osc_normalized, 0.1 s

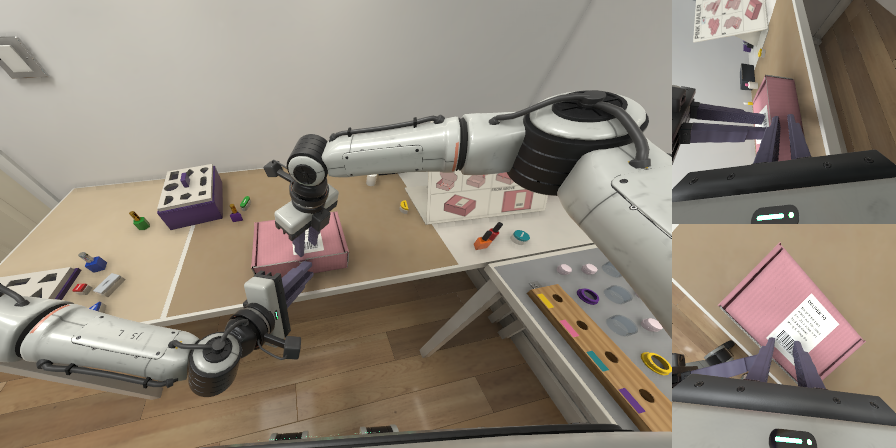R 492 51 883, 13 13 -98, 72 -69 1, 34. L 437 52 854, 81 -42 -42, -49 -6 -87, 15. Base. Head -3 47. Camera 148 -4 1322, 68 -4 -73, -5 -100 0

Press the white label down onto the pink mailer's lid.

[0.020, -0.015, 0.077, 0.000, 0.000, 0.000, 0.47, -0.003, 0.003, 0.006, -0.004, 0.010, -0.001, 0.78, 0.000, 0.000, 0.000, 0.000, 0.000]
